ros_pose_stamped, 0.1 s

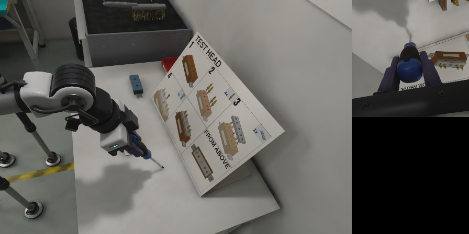R 742 -297 149, 45 6 -89, -16 99 -1, 32. Camera 764 -583 617, 13 63 -77, 99 -5 13
pose: {position: {x: 0.7416, y: -0.2972, z: 0.1491}, orientation: {x: -0.081, y: 0.969, z: 0.013, w: 0.233}}
gripper: {position: 0.0318}

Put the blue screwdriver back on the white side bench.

pose: {position: {x: 0.7091, y: -0.3028, z: 0.1185}, orientation: {x: -0.081, y: 0.962, z: 0.015, w: 0.261}}
gripper: {position: 0.0289}
